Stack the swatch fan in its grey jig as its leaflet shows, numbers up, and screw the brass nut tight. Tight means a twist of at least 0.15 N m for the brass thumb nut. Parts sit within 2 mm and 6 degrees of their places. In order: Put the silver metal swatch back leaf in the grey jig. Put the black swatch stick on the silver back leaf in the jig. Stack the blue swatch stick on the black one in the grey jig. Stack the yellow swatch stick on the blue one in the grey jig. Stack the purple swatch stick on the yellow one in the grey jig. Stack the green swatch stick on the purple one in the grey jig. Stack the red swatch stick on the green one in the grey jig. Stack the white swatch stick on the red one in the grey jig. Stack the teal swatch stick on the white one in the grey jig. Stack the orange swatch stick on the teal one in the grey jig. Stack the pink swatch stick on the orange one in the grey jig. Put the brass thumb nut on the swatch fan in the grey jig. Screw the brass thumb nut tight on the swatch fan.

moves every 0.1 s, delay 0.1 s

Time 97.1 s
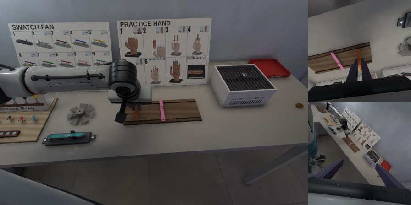C549 R602526261463564568570471566128e611525155 L481617347502591541400500506012e405555310 E517549

L449488487499532500500
L446490483499534500500
L447492481500534500500
L450495480500533500500
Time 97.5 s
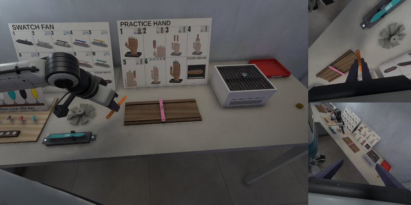C549 R602526261463563568570471566128e611525155 L460611341520592535413500549012e377544288 E517549

L452497479500531500500
L454499477500530501500
L455501475500530501500
L456503474500530500500e495490467
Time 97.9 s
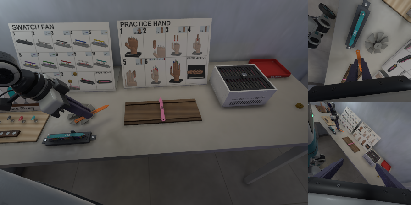C549 R602526261463563568570471566128e611525155 L439610332534591522445500583012e365533263 E517549

L460506475500528500500
L467510478500524500500
L476513482499518501500
L486513489499511501500
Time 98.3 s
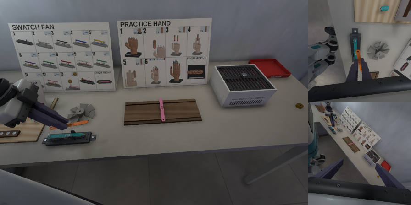C549 R602526261463564568570471566128e611525155 L421612321541591508482500598012e364529251 E517549

L493510495500505501500
L497505498
hold
L500500500
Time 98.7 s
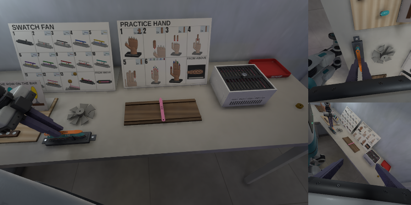C549 R602526261463564568570471566128e611525155 L417616318540591503492500600012e363529251 E517549

hold
L500501500
L500503500
L500505500
L500505500
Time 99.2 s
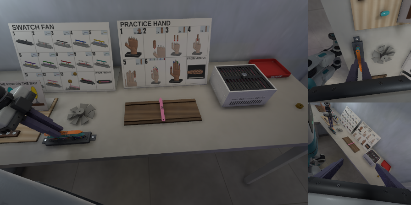C549 R602526261463564568570471566128e611525155 L417617318540592503492500600012e363529251 E517549

L500505500
L500507500
L500507500
hold
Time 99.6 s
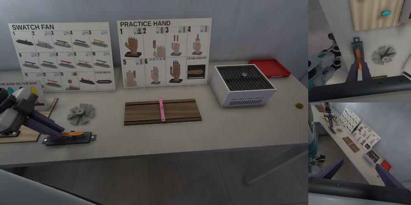C549 R602526261463564568570471566128e611525155 L417619318540592503492500600013e363529252 E517549

L500501500
hold
hold
L500500500500500500514
L500500500500500500507
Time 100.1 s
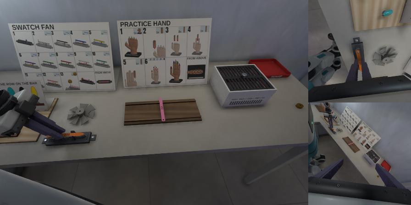C549 R602526261463564568570471566128e611525155 L417620318540591503492500600012e364529252 E517549

hold
hold
hold
hold
L500498500
